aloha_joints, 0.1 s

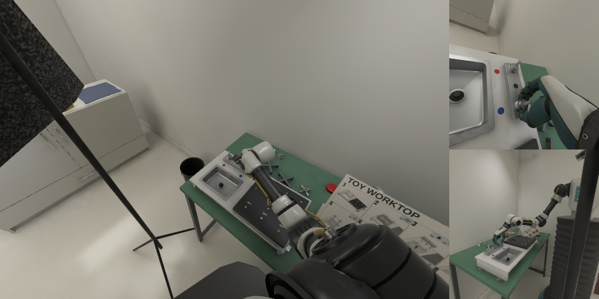R joints 10 26 90 15 -64 19, 497 -417 906, 0 1 -100, 95 -30 0, 21, tips 8 29 123, 25 63 125, 7 67 125, -10 43 56, -22 42 51. Torso joints 462. Base. Head -30 44. Camera 63 -45 1568, 62 -36 -70, -50 -87 0
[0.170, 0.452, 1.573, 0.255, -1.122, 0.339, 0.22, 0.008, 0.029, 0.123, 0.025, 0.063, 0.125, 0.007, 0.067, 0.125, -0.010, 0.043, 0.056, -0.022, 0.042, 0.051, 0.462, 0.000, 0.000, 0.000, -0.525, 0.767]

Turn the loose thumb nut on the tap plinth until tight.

[0.169, 0.484, 1.571, 0.350, -1.106, 0.231, 0.07, 0.022, 0.061, 0.110, 0.021, 0.050, 0.120, 0.006, 0.050, 0.117, -0.010, 0.043, 0.056, -0.021, 0.041, 0.051, 0.462, 0.000, 0.000, 0.000, -0.523, 0.767]
